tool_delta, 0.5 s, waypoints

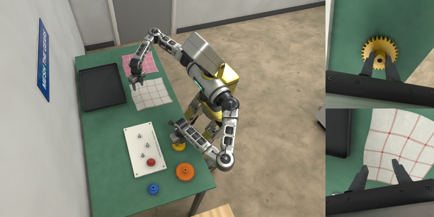R -176 1156 1056, 0 100 0, 71 0 71, 56. L 95 1228 650, 0 100 0, 89 0 46, 25. Base. Camera 1259, 0 80 60, 100 0 0

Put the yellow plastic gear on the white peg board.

R500500500 L503488453500500500475 B500500500
